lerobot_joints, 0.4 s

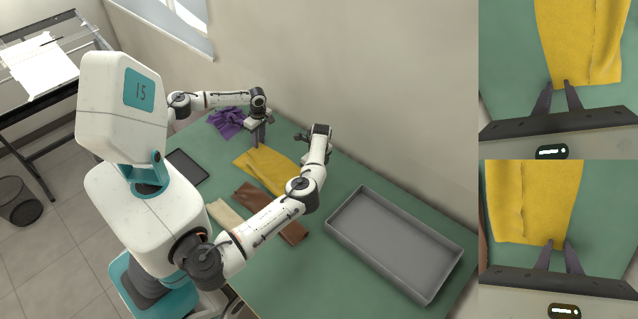R joints 92 9 -108 42 -76 80 -60, 621 -134 13, 0 0 -100, 100 1 0, 28. L joints 89 16 -100 49 96 -82 -55, 614 166 14, 0 0 -100, -100 -4 0, 30. Torso joints 273. Base. Camera -42 -532 1025, 40 52 -76, 74 -67 -7
{"right_j1.pos": 91.7, "right_j2.pos": 8.8, "right_j3.pos": -107.8, "right_j4.pos": 41.5, "right_j5.pos": -75.6, "right_j6.pos": 80.1, "right_j7.pos": -59.5, "right_grip.pos": 22, "left_j1.pos": 89.5, "left_j2.pos": 16.0, "left_j3.pos": -99.9, "left_j4.pos": 48.7, "left_j5.pos": 96.3, "left_j6.pos": -82.3, "left_j7.pos": -55.2, "left_grip.pos": 24, "t1.pos": 272.9, "forward.pos": 0.0, "left.pos": 0.0, "turn_left.pos": 0.0}

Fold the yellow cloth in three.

{"right_j1.pos": 92.1, "right_j2.pos": 10.2, "right_j3.pos": -108.0, "right_j4.pos": 44.6, "right_j5.pos": -75.8, "right_j6.pos": 79.2, "right_j7.pos": -58.0, "right_grip.pos": 16, "left_j1.pos": 89.5, "left_j2.pos": 17.0, "left_j3.pos": -99.9, "left_j4.pos": 50.8, "left_j5.pos": 96.1, "left_j6.pos": -82.1, "left_j7.pos": -54.2, "left_grip.pos": 17, "t1.pos": 272.7, "forward.pos": -0.2, "left.pos": 0.0, "turn_left.pos": 0.0}
